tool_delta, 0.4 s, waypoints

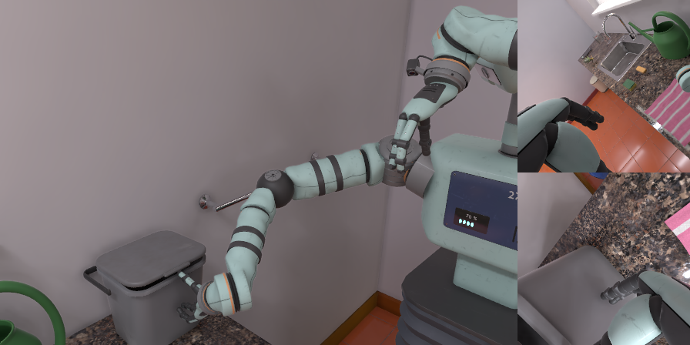R -172 575 789, -74 -2 67, -1 100 1, 78, tips 13 -7 104, 18 81 107, 4 86 105. L 238 198 615, 0 100 0, 72 0 70, 81, tips 13 10 103, 18 -89 104, 3 -89 105. Camera 1635, 0 34 94, 100 0 0

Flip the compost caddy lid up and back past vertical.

R499462496475500502501t500499500i500504498m500500500 L500500500
